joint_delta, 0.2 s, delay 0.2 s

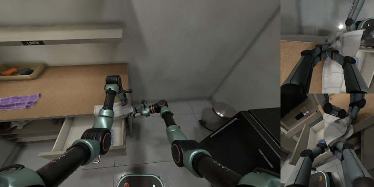R joints 27 -9 49 64 -82 14, 531 70 803, -3 95 -32, 90 -12 -42, 0, tips 0 -4 146, 12 6 148, -12 4 147. L joints 35 -11 69 0 -98 11, 612 114 829, 9 -16 -98, -99 -9 -8, 0, tips 0 7 146, 12 -4 147, -12 -6 148. Torso joints 705. Base. Head 0 48. Camera 133 0 1465, 67 0 -74, 0 -100 0

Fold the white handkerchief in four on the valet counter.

R480502569487477526500t500527483i500476487m500478488 L472511567547492504500t500486494i500511495m500513495 B500500500
